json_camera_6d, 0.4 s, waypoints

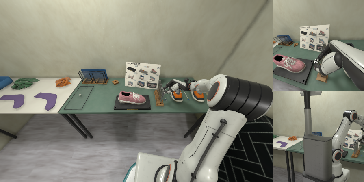R 256 -1 834, -71 51 49, 3 -68 74, 5, tips 21 48 176, 22 84 178, 9 64 89, -15 60 80, -31 60 72. Base. Camera 763, 0 -73 -68
{"arm": {"position": [0.256, -0.001, 0.834], "rotation": [-0.707, -0.534, -0.465, 0.026, -0.676, 0.736], "gripper": 0.005, "thumb": [0.021, 0.048, 0.176], "index": [0.022, 0.084, 0.178], "middle": [0.009, 0.064, 0.089], "ring": [-0.015, 0.060, 0.080], "little": [-0.031, 0.060, 0.072]}, "base": [0.000, 0.000, 0.000]}

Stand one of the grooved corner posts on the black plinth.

{"arm": {"position": [0.228, -0.046, 0.800], "rotation": [-0.706, -0.533, -0.465, 0.027, -0.677, 0.736], "gripper": 0.000, "thumb": [0.022, 0.061, 0.172], "index": [0.023, 0.072, 0.174], "middle": [0.009, 0.064, 0.089], "ring": [-0.015, 0.060, 0.080], "little": [-0.031, 0.059, 0.072]}, "base": [0.000, 0.000, 0.000]}
